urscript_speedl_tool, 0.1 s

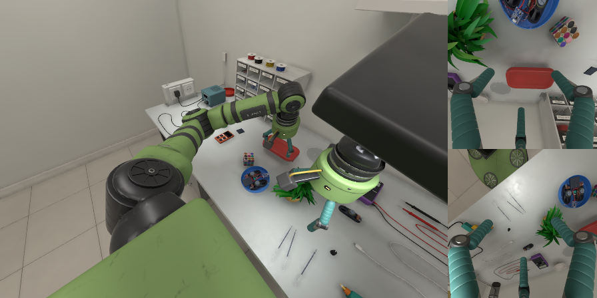R 199 336 145, 0 100 0, -61 0 79, 102. L 226 419 419, 20 96 18, -94 14 31, 100. Camera 582, 0 73 69, 100 0 0

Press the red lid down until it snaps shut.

speedl(in_tool([0.000, 0.000, 0.000, 0.00, 0.00, 0.00]), a=5) # right
rq_move(0) # right
speedl(in_tool([0.000, 0.000, 0.000, -0.03, 0.01, 0.00]), a=5) # left
rq_move(5) # left
